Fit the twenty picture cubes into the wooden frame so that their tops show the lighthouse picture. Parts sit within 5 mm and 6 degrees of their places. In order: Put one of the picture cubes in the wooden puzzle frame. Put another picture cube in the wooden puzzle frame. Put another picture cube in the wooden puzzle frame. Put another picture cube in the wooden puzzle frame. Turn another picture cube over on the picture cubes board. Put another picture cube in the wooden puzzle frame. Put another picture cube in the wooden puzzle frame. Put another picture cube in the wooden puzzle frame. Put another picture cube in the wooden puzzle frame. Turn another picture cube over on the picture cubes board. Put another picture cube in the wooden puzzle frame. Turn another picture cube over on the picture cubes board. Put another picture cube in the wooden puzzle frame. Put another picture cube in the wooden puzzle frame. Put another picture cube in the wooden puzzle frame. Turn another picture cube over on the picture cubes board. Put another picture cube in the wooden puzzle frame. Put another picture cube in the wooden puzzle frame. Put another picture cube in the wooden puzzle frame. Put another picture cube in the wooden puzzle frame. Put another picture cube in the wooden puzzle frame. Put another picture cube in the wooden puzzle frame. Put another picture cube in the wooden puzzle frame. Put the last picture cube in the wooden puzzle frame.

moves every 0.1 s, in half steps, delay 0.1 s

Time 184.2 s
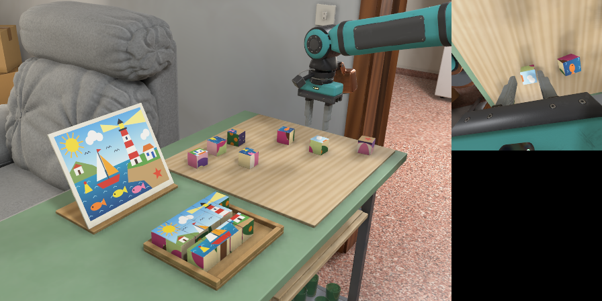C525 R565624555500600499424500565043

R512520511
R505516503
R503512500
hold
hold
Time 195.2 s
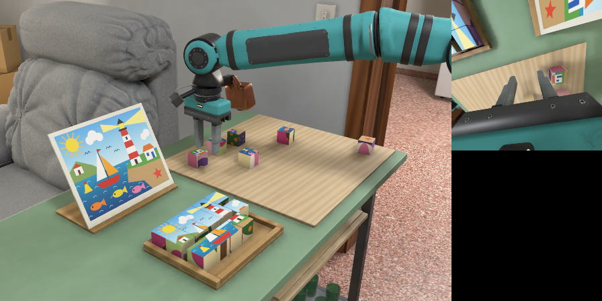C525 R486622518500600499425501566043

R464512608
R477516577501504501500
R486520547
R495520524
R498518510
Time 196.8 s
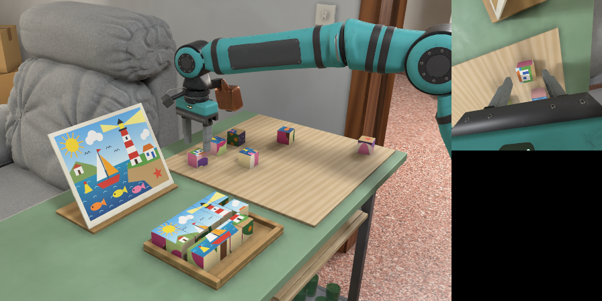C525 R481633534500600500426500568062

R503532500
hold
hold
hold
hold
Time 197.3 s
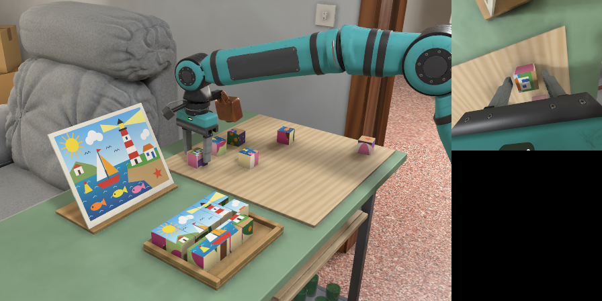C525 R481639535500600500426500568062

R503498500500500500472
hold
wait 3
R501498499500500500494
R501492499
R501484499
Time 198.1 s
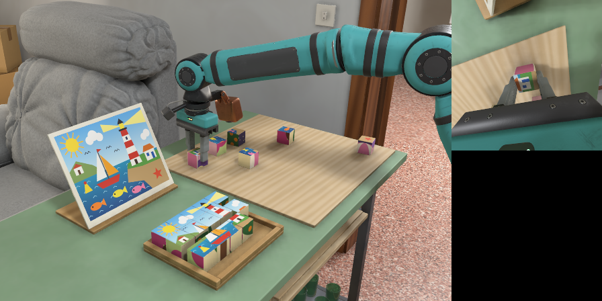C525 R481639534500600500426500568039

R503462500
R504432499500496500500
R509408489500484500500
R515400472500466500500
R524414452500444500500
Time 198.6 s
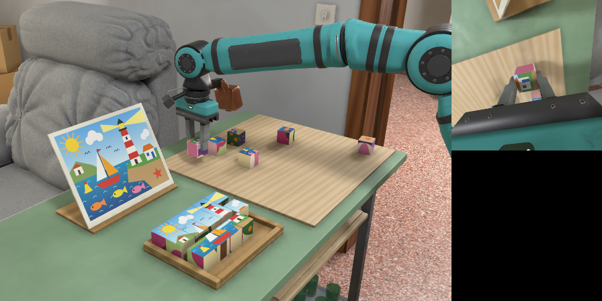C525 R482627533500600500422500562039

R534442433500420500500
R540468420500404500500
R543484413500394500500
R545492410498392501500
R544496410498392500500
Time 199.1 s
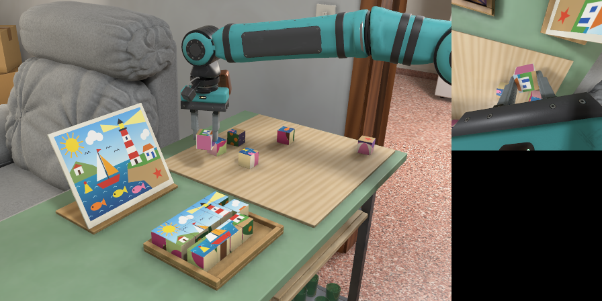C525 R489620518501600500400501503039

R545498409498390502500
R546498409500390502500
R547496409499390502500
R546496409500390500500
R545496410500390500500
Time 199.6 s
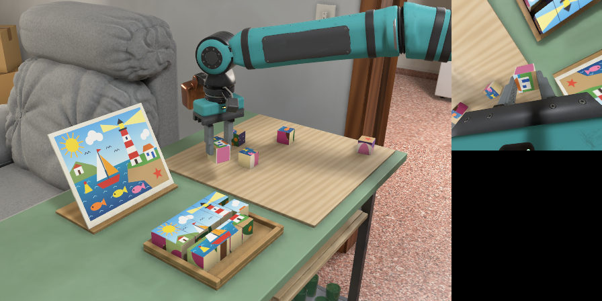C525 R497620499500600500426500432039

R544496410500390500500
R546496410498390501500
R548498410497390499500
R547496409497390499500
R546498410498390500500
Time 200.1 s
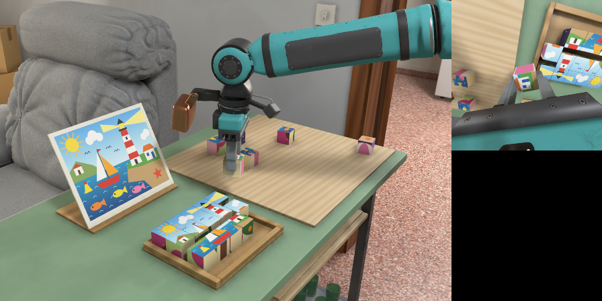C525 R506620481500600500495500400039

R545496409498390500500
R545498412498392500500
R540500418500400500500
R536506428500412500500
R529510442498430499500
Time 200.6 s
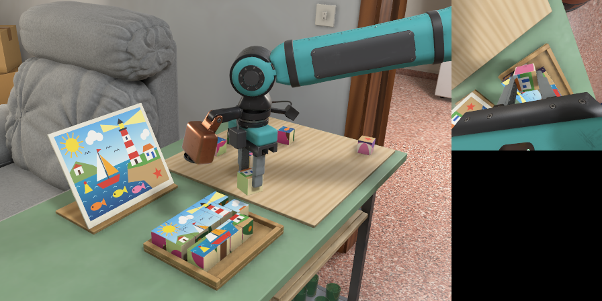C525 R514620464500600501563501422039

R521516461498450499500
R515518476497470500500
R509520486499484501500
R506516495
R502512499
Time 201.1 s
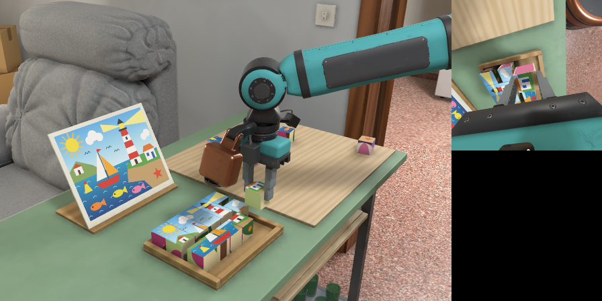C525 R517624458500600500579500439039

R503508500
hold
hold
R503498500
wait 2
R501506502
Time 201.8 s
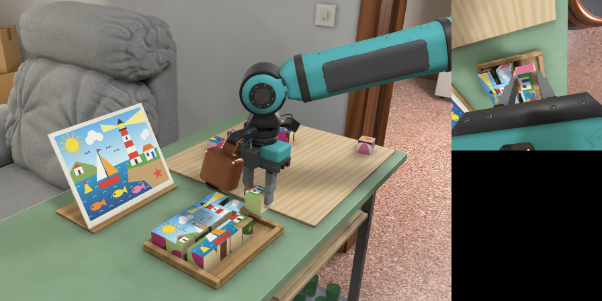C525 R517626458500600500579500439039

R501516502
R502532503500498500500
R501542502
R502542499
R500536497
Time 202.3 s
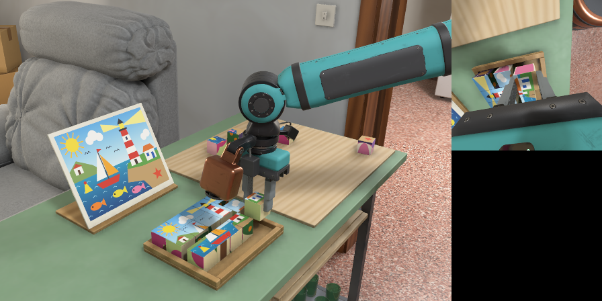C525 R517632459500600500580500440039

R500522497
R500510497
R500504497
R502506499
R502512499
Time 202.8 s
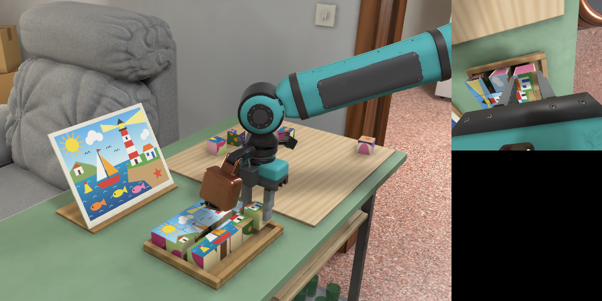C525 R516635458500600500580500440039

R501518502
R498518504
R495514506
R490506510
R488502511
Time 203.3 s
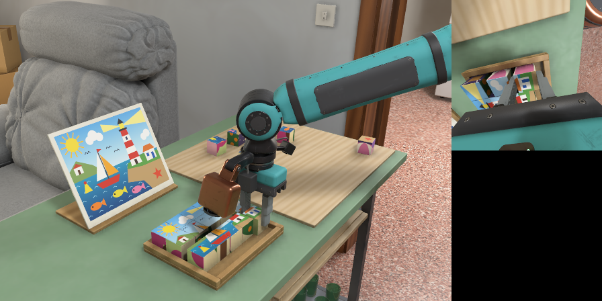C525 R515639459500600500580500440039

R490498510
R493498508
hold
hold
hold
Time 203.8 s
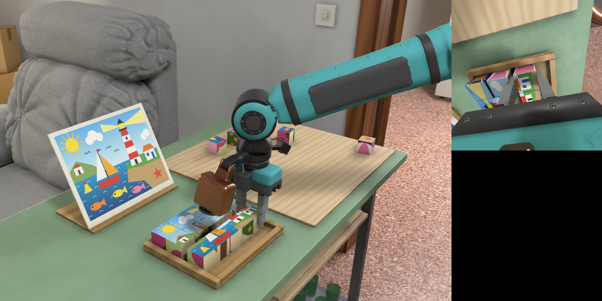C525 R513639460500600500580500440039

hold
R502498499500500500510
R502498499500500500504
R502492499
R501484502
R503462500
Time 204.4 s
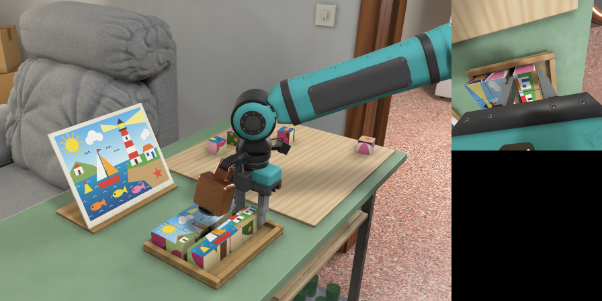C525 R513638460500600500580500440043

R504432502
R506416511500504500500
R511414532500512500500
R520434565500524500500
R530460603500538500500
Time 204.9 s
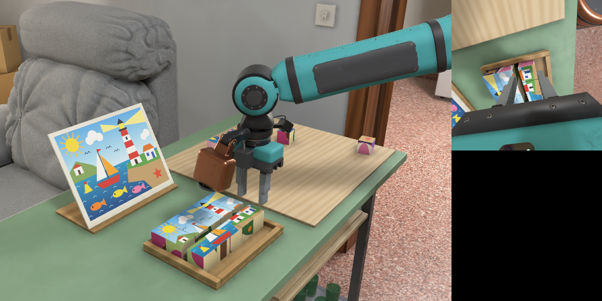C525 R514625464500600500576500436043

R541480638500550500500
R546492660500558500500
R551496672501562499500
R552496677503564500500
R554498678503564499500
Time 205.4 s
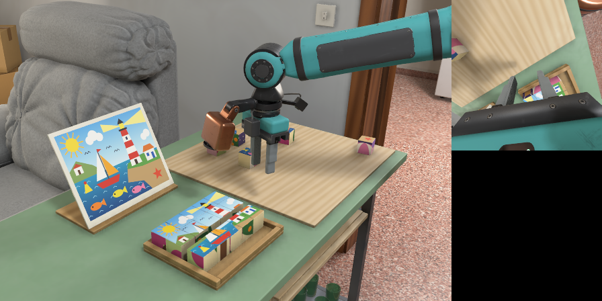C525 R523622495500600499547499411043

R554498677503564499500
R552498677503564499500
R551498679502564501500
R553498679502566500500
R552498678502566500500
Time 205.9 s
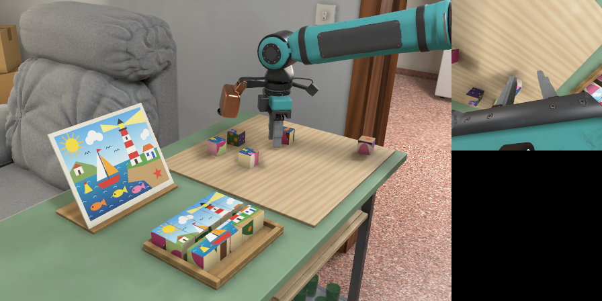C525 R533622530500600499503499400043

R552500676502564498500
R551500673502562498500
R547504663502558498500
R543506644502552500500
R533512613504540499500
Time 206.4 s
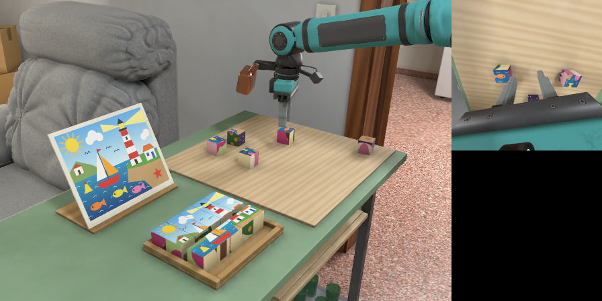C525 R542623564500600499462499408043

R525518581504528498500
R515520548502518499500
R506520524
R503516510
R501512502
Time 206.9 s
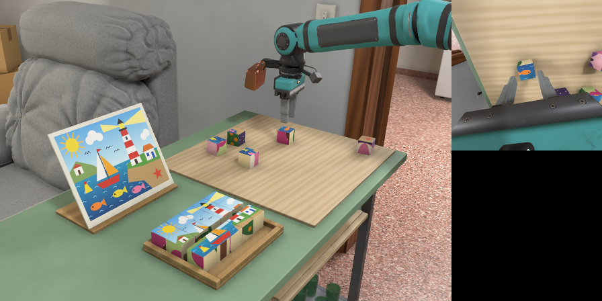C525 R545627575500600499449499414043

R502510499
hold
hold
hold
hold
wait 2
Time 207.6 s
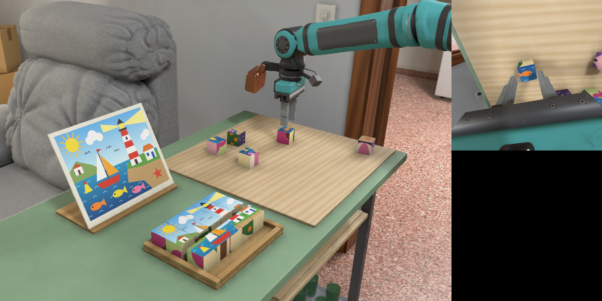C525 R545628575500600499449500414043

R500498496
hold
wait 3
R501510497502500499519
R501526497
R501544497
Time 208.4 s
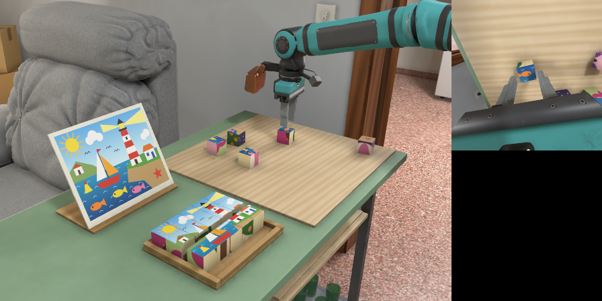C525 R545629575500600500449500414058

R499554498
R501548497
R501534497
R502516499
hold
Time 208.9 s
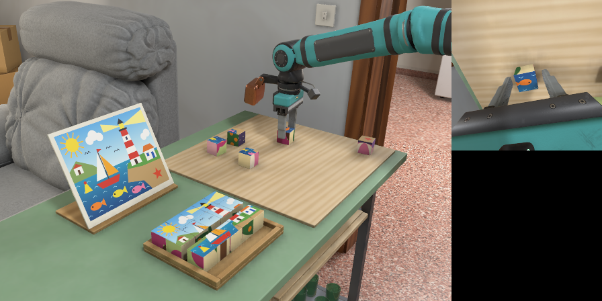C525 R545639574501600500449500414062

hold
hold
hold
R501496497501500502472
hold
hold
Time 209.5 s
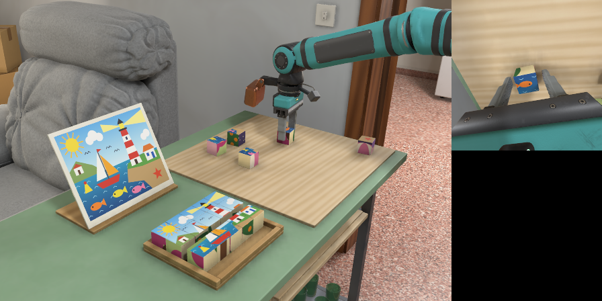C525 R545639575500600500449500414041

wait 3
R499498498500500500494
hold
R502494499
R502484499
R501462497
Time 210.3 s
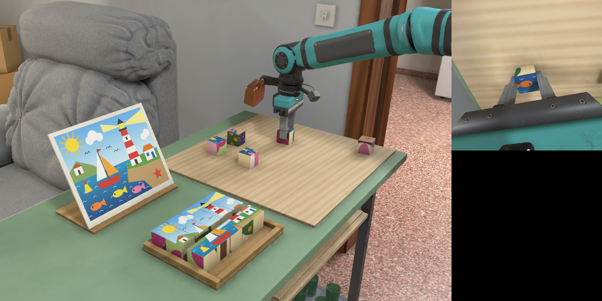C525 R545639575500600500449500414039

R499432494
R493410476
R486400448500502500500
R476414412
R465440379
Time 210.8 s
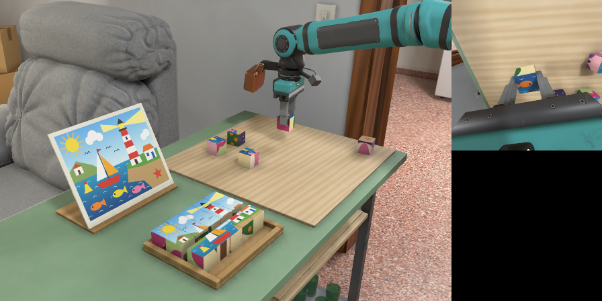C525 R543623568500600501449500414039

R460468356499504498500
R455486343
R454494339498504501500
R453498336498504501500
R454498335498504501500
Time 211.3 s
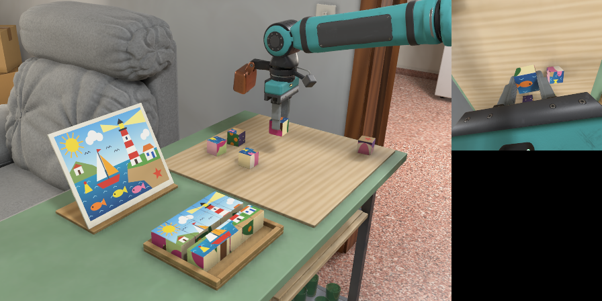C525 R534620538500600501447501415039

R455498335498504501500
R454498335498504501500
R453498335498504501500
R452498335498504501500
R453498334498504501500
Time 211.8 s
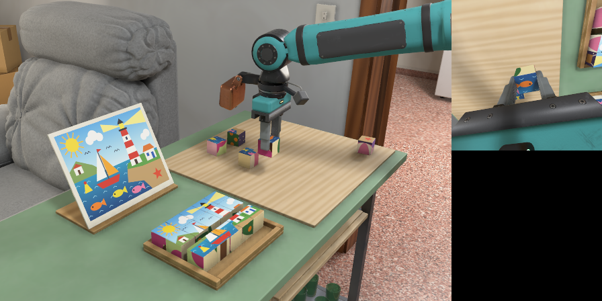C525 R525619505500600501445501417039

R455498335498504501500
R454500336
R453498336498504501500
R453498336
R453498335498504501500
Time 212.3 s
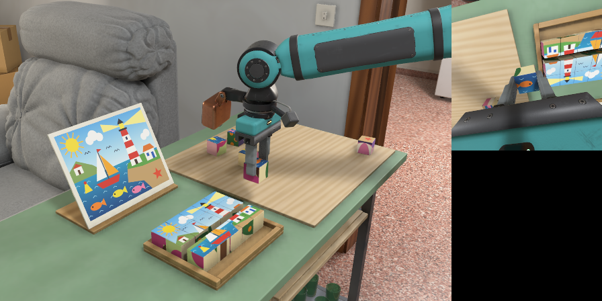C525 R515619473500600501442501418039

R455498336498504501500
R456500338
R456500340498504501500
R459502352
R463506368497504500500
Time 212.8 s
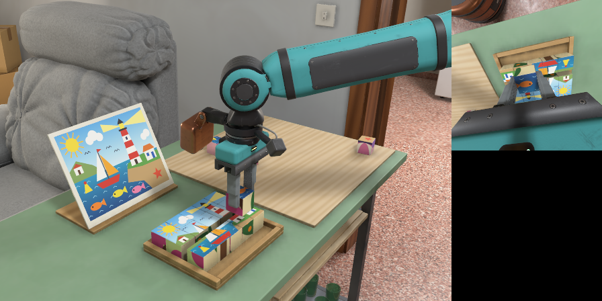C525 R506620440500600501440501420039

R470512395
R479516426
R488520454
R495520476
R500516490
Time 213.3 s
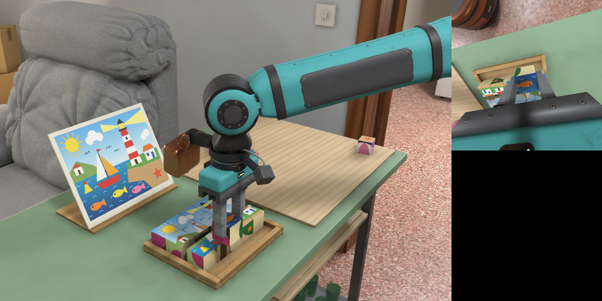C525 R501623425500600500440500420039

R500512497
R503508500
hold
R503500500
hold
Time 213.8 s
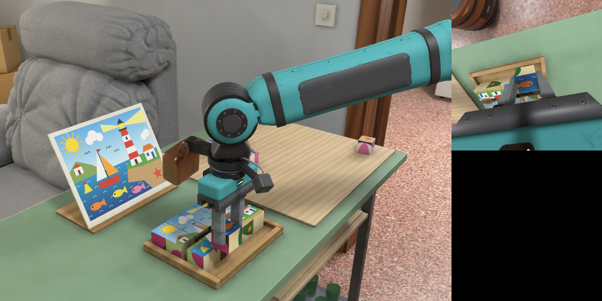C525 R501626425500600500439500420039

hold
hold
hold
R504496502
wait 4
R503506500
R503516500
R503532500
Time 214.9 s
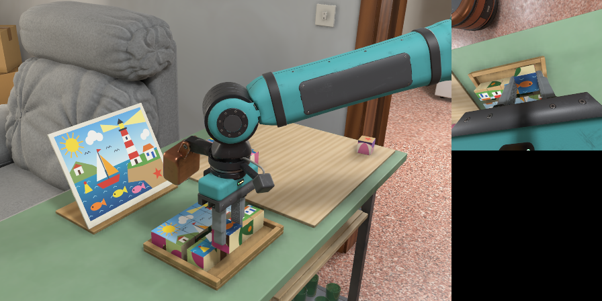C525 R501627425500600500439500420039

R501542502
R501542502
R500534503
R498520504
R493510508
